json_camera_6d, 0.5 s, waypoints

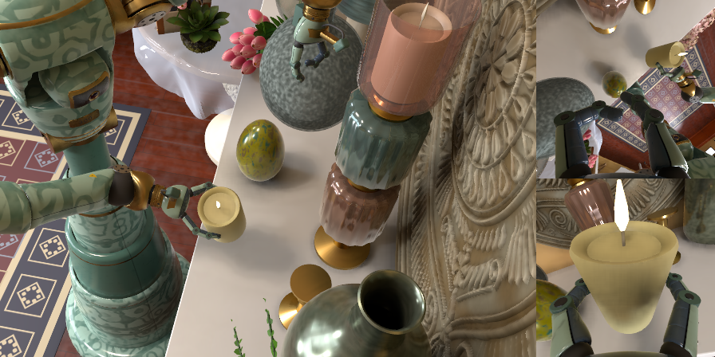R -78 58 916, 96 27 8, -23 91 -33, 62, tips 0 -36 97, 0 37 97. L 51 -156 839, -15 74 66, -79 31 -53, 0, tips 0 0 97, 0 -7 72. Camera 902, 6 -58 -81
{"right": {"position": [-0.078, 0.058, 0.916], "rotation": [0.166, -0.301, -0.939, -0.231, 0.914, -0.334], "gripper": 0.062, "thumb": [0.000, -0.036, 0.097], "index": [0.000, 0.037, 0.097]}, "left": {"position": [0.051, -0.156, 0.839], "rotation": [0.595, 0.598, -0.536, -0.789, 0.308, -0.532], "gripper": 0.000, "thumb": [0.000, 0.000, 0.097], "index": [0.000, -0.007, 0.072]}}

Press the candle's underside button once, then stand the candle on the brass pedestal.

{"right": {"position": [-0.089, 0.064, 0.871], "rotation": [-0.067, 0.417, -0.906, -0.217, 0.880, 0.422], "gripper": 0.047, "thumb": [0.000, 0.003, 0.085], "index": [0.000, -0.016, 0.072]}, "left": {"position": [0.001, -0.109, 0.819], "rotation": [0.630, 0.459, -0.627, -0.733, 0.086, -0.675], "gripper": 0.000, "thumb": [0.000, 0.000, 0.097], "index": [0.000, -0.007, 0.071]}}
